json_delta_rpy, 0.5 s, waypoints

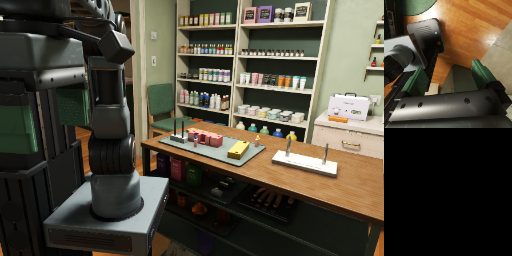R 137 -354 342, 0 0 -100, 0 -100 0, 94. Base. Camera 336 -624 432, -9 95 -28, 99 10 3

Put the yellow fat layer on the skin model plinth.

{"arm": {"position": {"x": 1.6, "y": 0.1, "z": -0.1}}, "base": {"forward": 25.2, "left": 1.5, "turn_left": 7.0}}
